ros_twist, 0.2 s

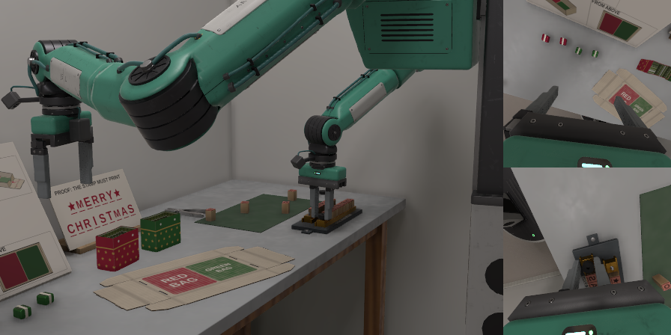R 313 -347 44, 1 0 -100, 97 -26 1, 27. L 593 303 234, 0 0 -100, 0 -100 0, 110. Base. Camera -117 1284 486, 35 -92 -19, -94 -35 -1

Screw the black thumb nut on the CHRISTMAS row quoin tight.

right_twist: {linear: {x: -0.015, y: -0.001, z: 0.001}, angular: {x: -0.01, y: 0.05, z: 2.15}}
right_gripper: {position: 0.027}
left_twist: {linear: {x: 0.000, y: 0.000, z: 0.000}, angular: {x: 0.00, y: 0.00, z: 0.00}}
left_gripper: {position: 0.110}
cmd_vel: {linear: {x: 0.000, y: 0.000}, angular: {z: 0.00}}
